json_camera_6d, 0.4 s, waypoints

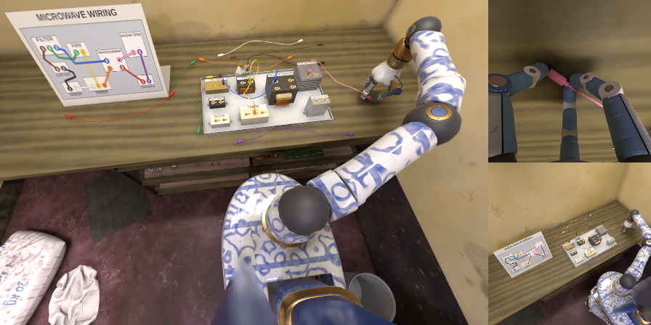R 501 -274 767, -4 39 92, -89 -42 14, 21, tips 0 -38 147, 7 5 147, -8 5 147. Base. Head -7 66. Camera 1456, 0 -41 -91
{"arm": {"position": [0.501, -0.274, 0.767], "rotation": [-0.446, 0.819, -0.362, -0.894, -0.424, 0.143], "gripper": 0.021, "thumb": [0.000, -0.038, 0.147], "index": [0.007, 0.005, 0.147], "middle": [-0.008, 0.005, 0.147]}, "base": [0.000, 0.000, 0.000], "head": [-0.120, 1.149]}

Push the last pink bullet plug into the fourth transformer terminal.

{"arm": {"position": [0.499, -0.275, 0.768], "rotation": [-0.445, 0.819, -0.361, -0.880, -0.325, 0.347], "gripper": 0.021, "thumb": [0.000, -0.040, 0.145], "index": [0.007, 0.004, 0.146], "middle": [-0.007, 0.004, 0.147]}, "base": [0.000, 0.000, 0.000], "head": [-0.120, 1.149]}
